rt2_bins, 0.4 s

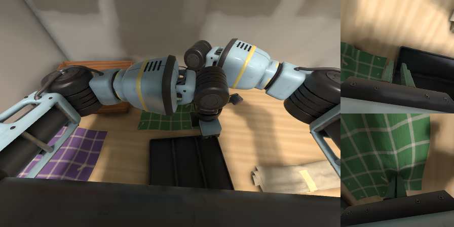R 581 -64 13, 0 0 -100, 100 -3 0, 2. L 405 -105 43, 1 -16 -99, -99 -13 1, 20. Base. Head 3 55. Camera 207 4 430, 57 3 -82, 5 -100 0

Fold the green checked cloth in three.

0 128 128 128 128 128 128 242 153 158 141 134 129 122 199 128 128 128 128 128
